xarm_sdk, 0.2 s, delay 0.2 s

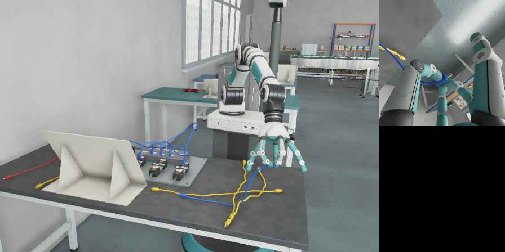R 751 367 1073, 47 17 -87, 88 -3 47, 11, tips 0 -13 131, 89 -29 145, 7 11 132, -7 12 132, -90 -29 145. Base. Camera 1741 521 1499, -87 -40 -29, -43 91 1
arm.set_servo_cartesian([751.0, 367.1, 1072.6, 151.6, -9.5, 93.0])
arm.set_gripper_position(57)
arm.move_thumb(0.0, -12.8, 131.1)
arm.move_index(89.2, -29.1, 145.2)
arm.move_middle(6.6, 11.4, 132.0)
arm.move_ring(-7.2, 11.9, 131.9)
arm.move_little(-90.5, -29.4, 145.0)
base.move(0.0, 0.0, 0.0)

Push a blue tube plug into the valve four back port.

arm.set_servo_cartesian([772.7, 334.4, 1138.2, 142.8, -11.7, 94.2])
arm.set_gripper_position(0)
arm.move_thumb(0.0, 1.3, 119.9)
arm.move_index(89.6, -29.3, 145.1)
arm.move_middle(-0.4, -1.7, 121.8)
arm.move_ring(0.3, 0.6, 121.7)
arm.move_little(-90.2, -29.2, 145.1)
base.move(-0.1, -0.2, 0.0)
